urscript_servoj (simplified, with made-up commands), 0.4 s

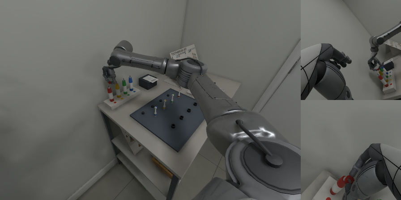R joints 77 50 -62 81 77 -59 27, 813 -187 184, -2 10 -99, 92 38 2, 7, tips 17 34 122, 18 67 124, 7 47 74, -11 45 66. L joints 42 31 24 133 80 -93 4, 561 225 369, 42 -51 -75, -44 61 -66, 104, tips 9 10 133, 25 -112 135, 6 -113 135, -11 -113 131. Torso joints 676. Base. Head -32 37. Camera 130 -46 549, 67 -42 -61, -53 -85 0
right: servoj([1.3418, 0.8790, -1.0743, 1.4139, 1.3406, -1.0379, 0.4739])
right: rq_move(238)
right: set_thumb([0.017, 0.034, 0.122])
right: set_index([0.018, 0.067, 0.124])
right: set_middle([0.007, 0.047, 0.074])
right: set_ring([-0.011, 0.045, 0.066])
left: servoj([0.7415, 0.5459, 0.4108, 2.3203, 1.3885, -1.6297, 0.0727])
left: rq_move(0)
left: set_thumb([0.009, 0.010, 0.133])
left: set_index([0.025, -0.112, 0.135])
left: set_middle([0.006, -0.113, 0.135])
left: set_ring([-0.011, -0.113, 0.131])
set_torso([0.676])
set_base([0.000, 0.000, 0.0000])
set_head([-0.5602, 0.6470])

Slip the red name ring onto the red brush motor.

right: servoj([1.3568, 0.7966, -1.0801, 1.2775, 1.3387, -1.0134, 0.4095])
right: rq_move(255)
right: set_thumb([0.017, 0.037, 0.121])
right: set_index([0.019, 0.063, 0.123])
right: set_ring([-0.011, 0.044, 0.066])
left: servoj([0.7414, 0.5457, 0.4119, 2.3215, 1.3900, -1.6296, 0.0737])
set_base([0.000, 0.000, 0.0003])
set_head([-0.5591, 0.6469])
